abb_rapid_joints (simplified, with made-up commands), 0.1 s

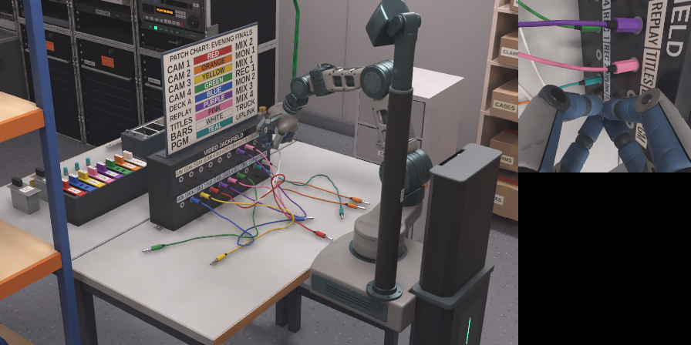R joints 81 -76 15 100 -4 33 42, 601 -192 1027, 54 0 -84, 61 -69 38, 7, tips 0 -15 155, 9 0 153, 0 11 153, -15 0 155. Torso joints 577. Base. Camera -863 1605 2016, 58 -69 -43, -77 -64 0
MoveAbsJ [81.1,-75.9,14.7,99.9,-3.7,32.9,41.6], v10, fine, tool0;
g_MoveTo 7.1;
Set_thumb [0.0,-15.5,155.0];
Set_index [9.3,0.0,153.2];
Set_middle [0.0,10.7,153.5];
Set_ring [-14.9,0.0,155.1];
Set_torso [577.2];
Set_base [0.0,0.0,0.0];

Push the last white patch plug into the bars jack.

MoveAbsJ [80.4,-75.3,15.3,99.0,-3.6,33.0,41.6], v40, fine, tool0;
g_MoveTo 0.0;
Set_thumb [0.0,-9.3,152.0];
Set_index [2.3,0.0,149.2];
Set_middle [0.0,3.3,149.1];
Set_ring [-3.8,0.0,149.0];
Set_base [-0.1,0.0,0.0];
